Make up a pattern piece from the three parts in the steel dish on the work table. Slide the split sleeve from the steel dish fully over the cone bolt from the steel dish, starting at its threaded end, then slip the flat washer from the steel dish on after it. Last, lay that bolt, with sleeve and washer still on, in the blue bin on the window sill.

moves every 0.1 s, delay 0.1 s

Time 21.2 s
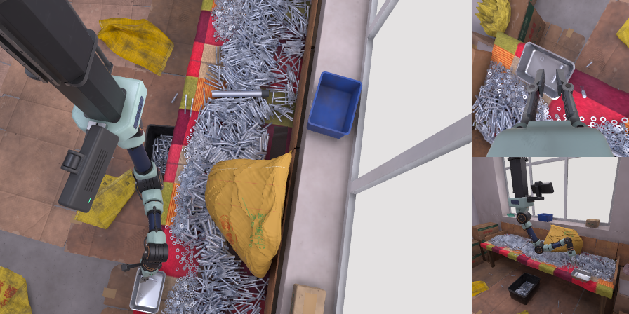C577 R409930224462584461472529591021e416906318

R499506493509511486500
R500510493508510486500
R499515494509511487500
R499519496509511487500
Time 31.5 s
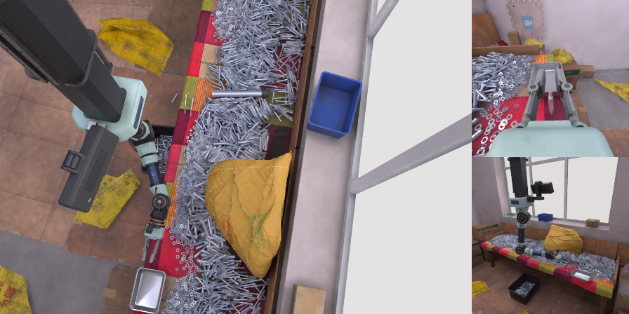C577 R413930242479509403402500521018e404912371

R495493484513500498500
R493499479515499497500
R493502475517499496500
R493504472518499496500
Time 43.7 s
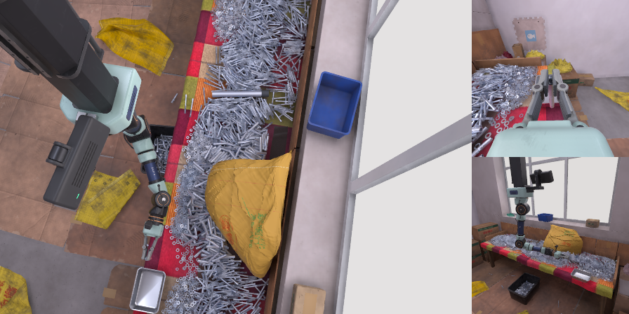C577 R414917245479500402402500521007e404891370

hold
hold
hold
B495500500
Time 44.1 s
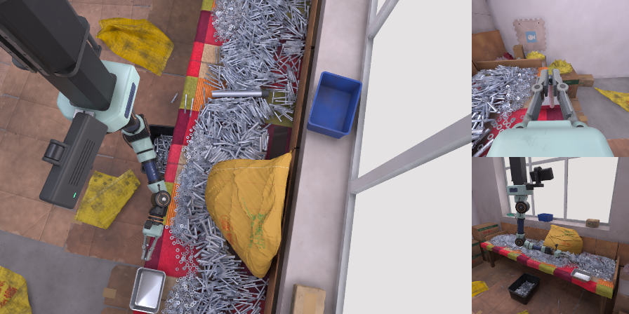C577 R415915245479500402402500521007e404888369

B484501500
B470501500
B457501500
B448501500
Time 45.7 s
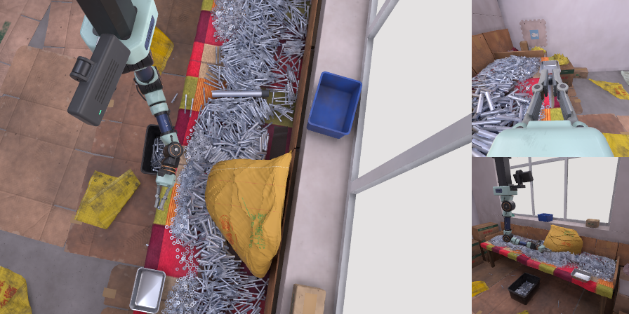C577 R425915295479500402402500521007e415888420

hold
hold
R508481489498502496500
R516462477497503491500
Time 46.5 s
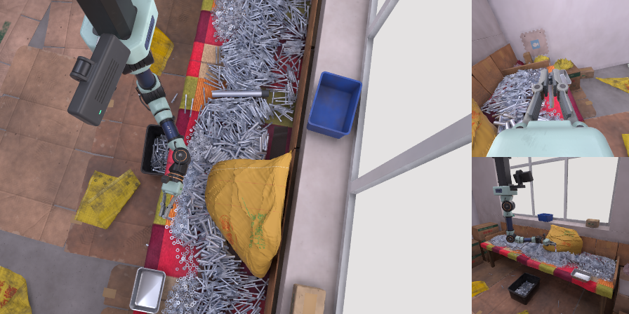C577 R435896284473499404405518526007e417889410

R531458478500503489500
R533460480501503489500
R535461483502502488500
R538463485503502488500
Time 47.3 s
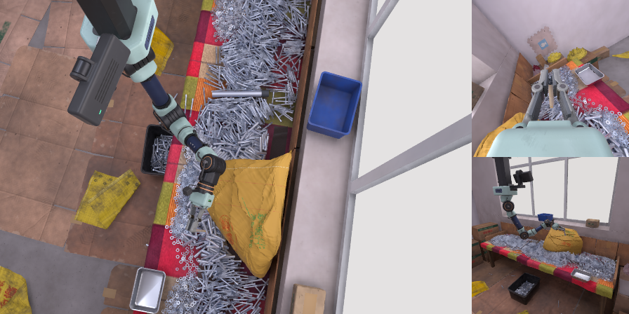C577 R467863270467516407419546536007e439883381

R549472499508500490500
R549474502509500491500
R550476506509499491500
R549479509509498491500
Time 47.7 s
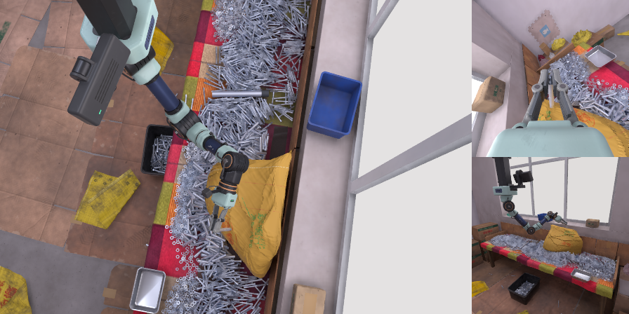C577 R488851270471532410426552543007e456873369

R551481512510497491500
R550483514511497492500
R550484518511497493500
R549486522511496494500
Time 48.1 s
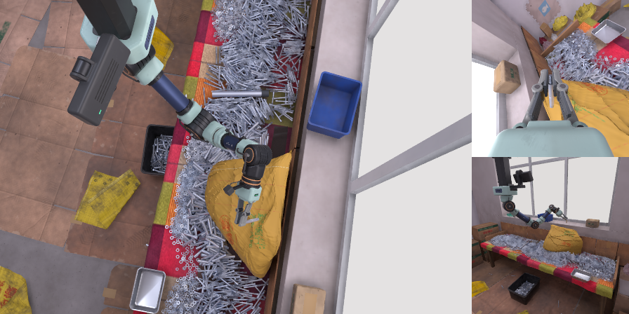C577 R510843276479548415431554548007e471860364

R549487525511495494500
R548488526511495494500
R546490529512495495500
R544492531512494496500
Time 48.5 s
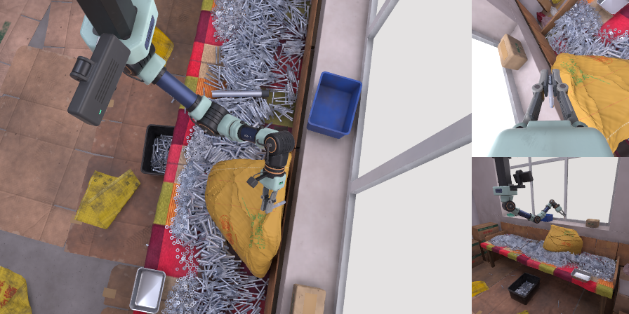C577 R531837287488563423432551552007e484846365

R543493534512494496500
R542494537512493496500
R541496539512492497500
R539497541512492497500
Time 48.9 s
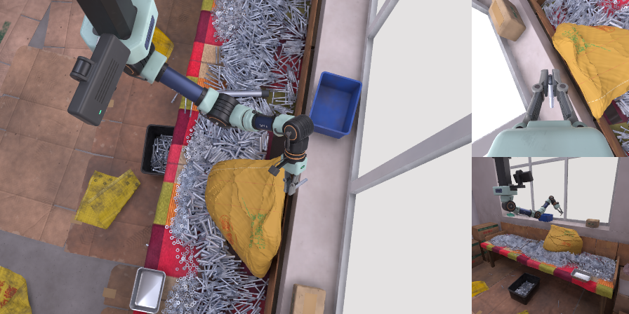C577 R550834303499576435429545554007e493834368

R537498543511492497500
R533499544511492498500
R531500546512491499500
R530500548512490499500
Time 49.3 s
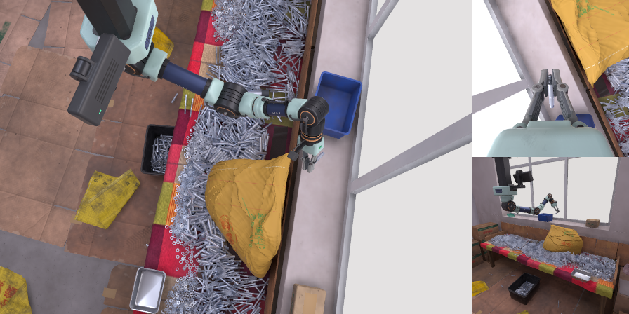C577 R566833322507586449424538553007e499824374

R527502549511490499500
R525503551511490499500
R522503552511489500500
R518503552511489500500
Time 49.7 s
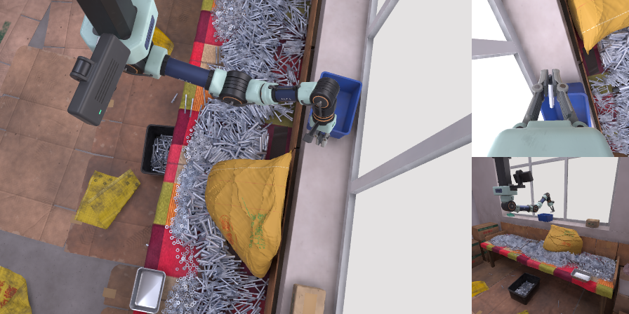C577 R578834347515593467416529545007e504816383

R516505555511488500500
R513506553511488501500
R508505547509489501500
R505504540508491501500
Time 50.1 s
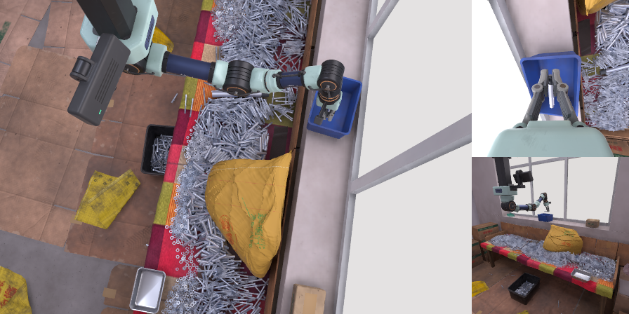C577 R583836367517597482409523535007e506814389

R503505528506494501500
R502503516503496500500
R501502508502497500500
R501501504
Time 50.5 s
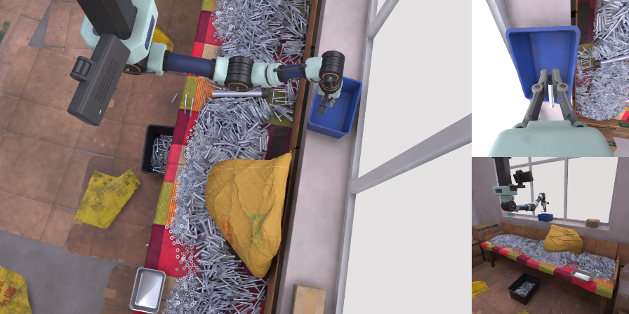C577 R584837379517598491406519528007e507814394

R501500501
hold
hold
hold
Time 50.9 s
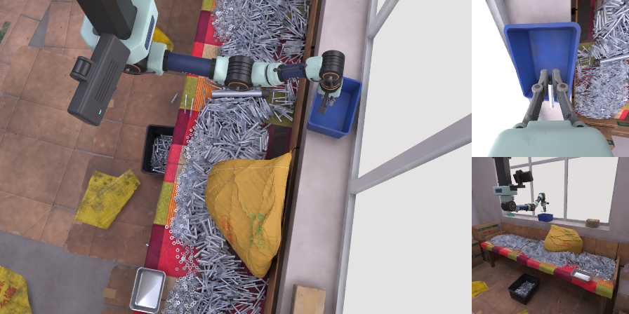C577 R585837379517598491406519528007e507814394

hold
hold
R500500499
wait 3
R504518499
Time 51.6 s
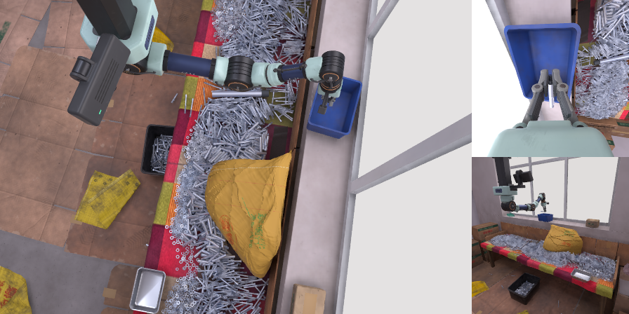C577 R585837379517598491406519528007e507814394

R507536497
R507541496
R508541496
R508536497
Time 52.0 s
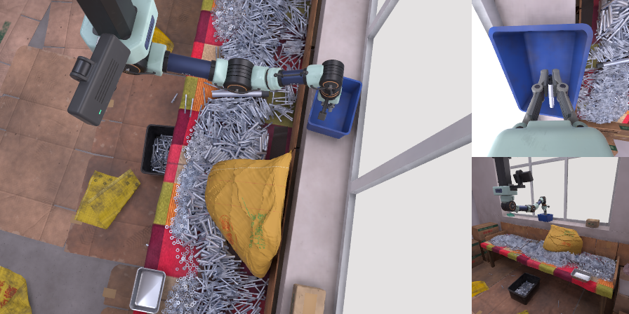C577 R587851378517598491406519528007e506818393

R507533498
R506531498
R506527497
R504521498
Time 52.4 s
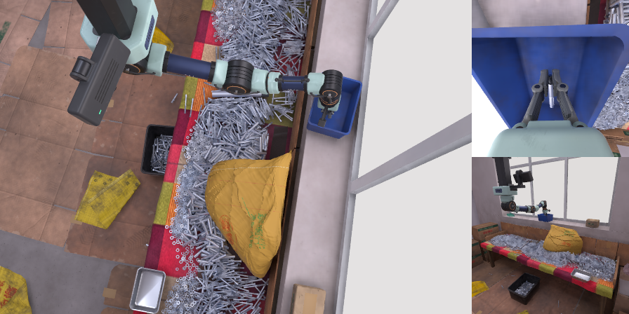C577 R590866376517598491406519528007e505820393

R503512499
R502508500
R502504500
R501502500
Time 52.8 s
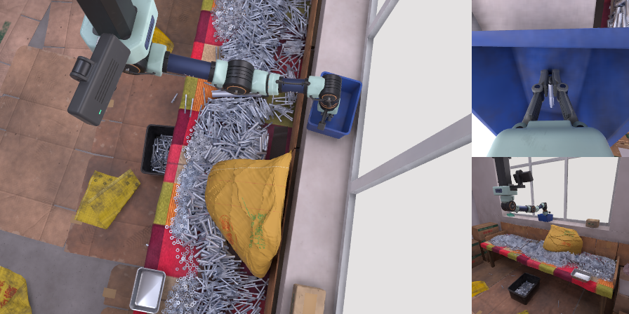C577 R591871376517598491406519528007e505819393

hold
hold
R500500500500500500510
R500500500500500500508
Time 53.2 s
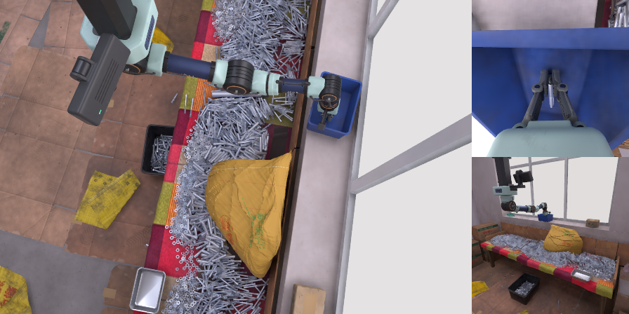C577 R591871376517598491406519528007e506819393

hold
hold
R500497500
R499492500
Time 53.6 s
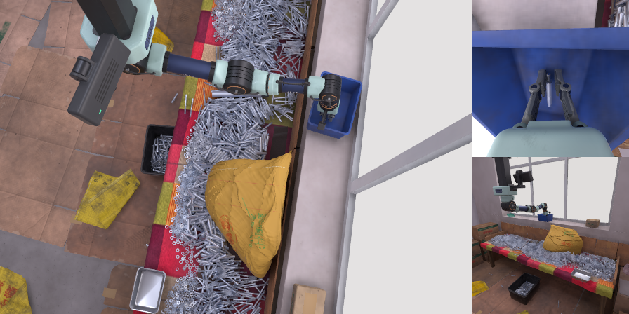C577 R591871376517598491406519528015e505819393

R497483501
R495474503
R494467504
R494463503
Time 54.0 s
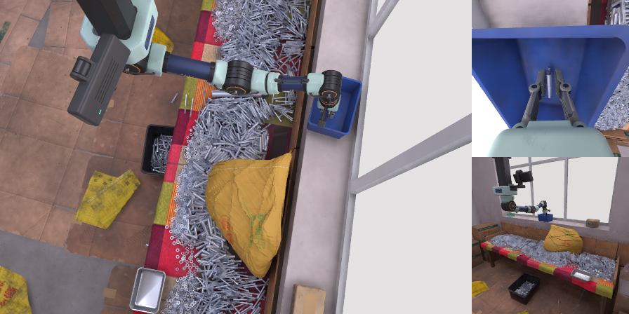C577 R590863377518598491406520528015e505821393

R493462503499500498500
R494461503497500494500
R493462504495499490500
R492463504493499486500
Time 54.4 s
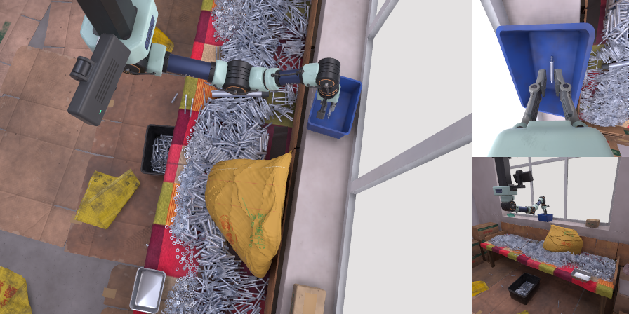C577 R587846378525596488408527527015e505823394

R487466506492499484500
R483470509492499485500
R479470511492499485540
R478471510492499485540
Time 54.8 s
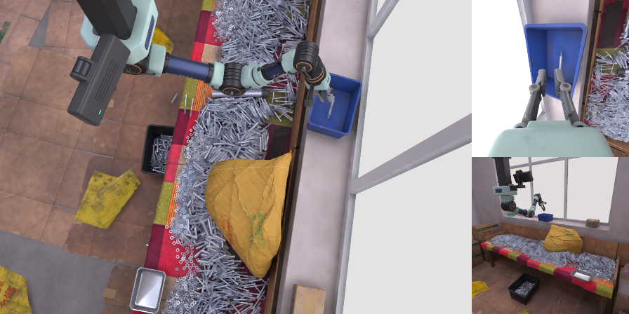C577 R581831381547586478416551521015e501835398

R482478508493499487540
R492490504496500494540
R499497501499500499540
R501499500500500501540
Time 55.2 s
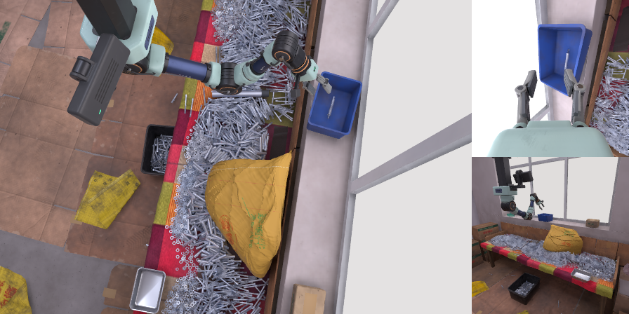C577 R575823384559576473425564515057e498843402

R500500500500500501532
hold
hold
hold
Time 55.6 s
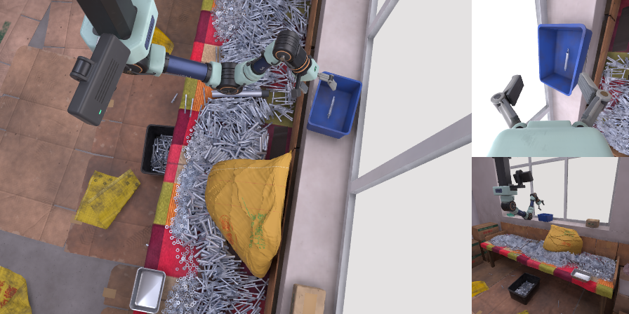C577 R575823384558576473424563515096e498842402

hold
hold
hold
hold
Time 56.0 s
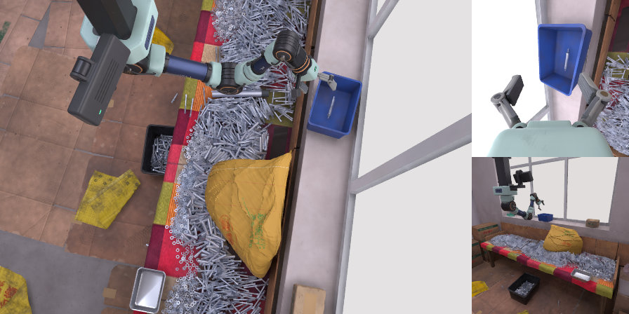C577 R575823384558577473424563515096e498842402

hold
hold
hold
hold
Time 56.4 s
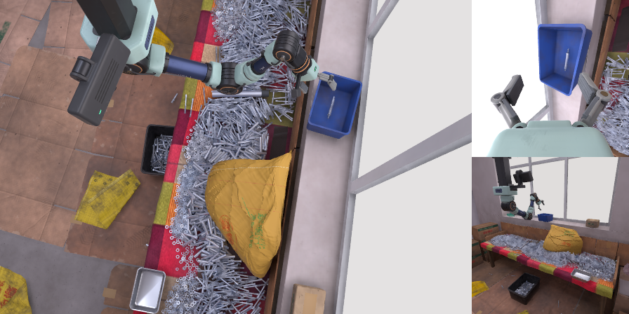C577 R575823384558577473424563515096e498842402

done
